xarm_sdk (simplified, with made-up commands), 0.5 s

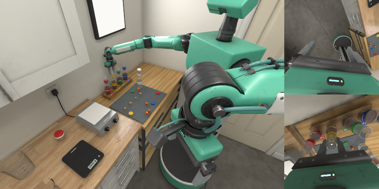R 615 -654 234, 0 0 -100, -84 -54 0, 33. L 541 449 590, 0 0 -100, 0 -100 0, 110. Base. Camera 689 583 932, -23 -74 -64, -95 30 -1
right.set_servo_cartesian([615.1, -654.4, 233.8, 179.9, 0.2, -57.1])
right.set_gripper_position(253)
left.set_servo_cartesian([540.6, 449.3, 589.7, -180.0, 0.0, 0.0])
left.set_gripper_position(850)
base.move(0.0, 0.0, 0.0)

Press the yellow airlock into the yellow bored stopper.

right.set_servo_cartesian([616.0, -654.4, 234.9, 179.9, 0.2, -57.1])
right.set_gripper_position(3)
left.set_servo_cartesian([541.8, 448.9, 589.0, -180.1, 0.1, 0.0])
